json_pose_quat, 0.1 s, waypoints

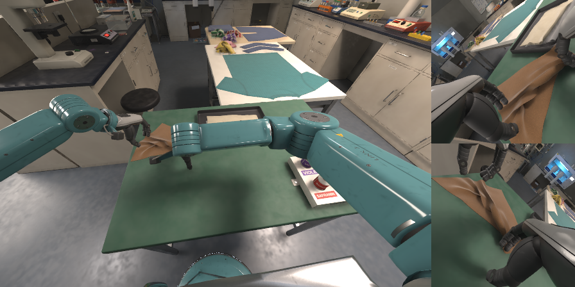R 492 45 818, -8 1 -100, 100 5 -8, 50, tips 15 14 124, 21 79 125, 5 79 125. L 583 214 858, 0 -1 -100, -91 41 0, 40, tips 15 -20 124, 21 -74 125, 4 -74 125. Base. Head -8 50. Camera 184 -11 1263, 64 -9 -77, -14 -99 0
{"right": {"position": [0.492, 0.045, 0.818], "rotation": [0.031, -0.690, -0.722, 0.025], "gripper": 0.050, "thumb": [0.015, 0.014, 0.124], "index": [0.021, 0.079, 0.125], "middle": [0.005, 0.079, 0.125]}, "left": {"position": [0.583, 0.214, 0.858], "rotation": [0.002, 0.545, -0.838, 0.004], "gripper": 0.040, "thumb": [0.015, -0.020, 0.124], "index": [0.021, -0.074, 0.125], "middle": [0.004, -0.074, 0.125]}, "base": [0.000, 0.000, 0.000], "head": [-0.139, 0.872]}

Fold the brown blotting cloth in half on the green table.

{"right": {"rotation": [0.029, -0.690, -0.723, 0.025], "index": [0.021, 0.080, 0.125]}, "left": {"position": [0.615, 0.205, 0.854], "rotation": [-0.007, 0.505, -0.863, 0.011], "gripper": 0.039, "index": [0.021, -0.075, 0.126]}, "head": [-0.141, 0.872]}
